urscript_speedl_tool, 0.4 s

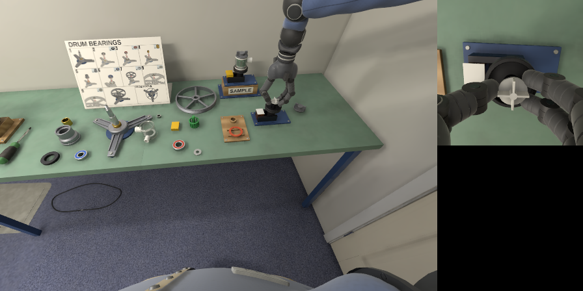R 241 502 668, 0 100 -1, 100 0 9, 24, tips 0 -23 176, 15 23 178, -15 24 178. Base. Camera 604, 0 77 64, 100 0 0

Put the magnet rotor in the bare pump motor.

speedl(in_tool([-0.002, -0.001, 0.013, 0.00, 0.01, 0.00]), a=5)
rq_move(239)
set_thumb([0.000, 0.000, 0.000])
set_index([0.000, 0.000, 0.000])
set_middle([0.000, 0.000, 0.000])
set_base([0.000, 0.000, 0.000])
